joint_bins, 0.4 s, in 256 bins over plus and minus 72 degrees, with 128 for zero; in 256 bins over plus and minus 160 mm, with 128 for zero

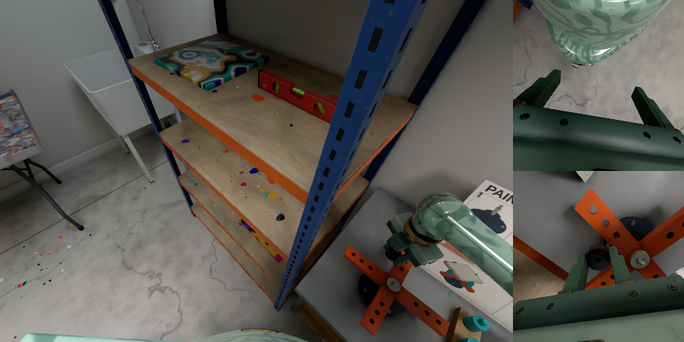R joints 8 51 -24 109 83 -109 -40, 344 -355 905, 0 -1 -100, -97 -26 0, 32. L joints 14 16 -130 29 -129 -9 -28, 43 249 544, -9 -24 -97, -95 33 1, 110. Torso joints 457. Base. Camera 110 4 1491, 66 3 -75, 5 -100 0

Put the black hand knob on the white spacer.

114 140 131 149 129 132 100 0 128 129 130 130 128 129 126 255 127 128 128 128
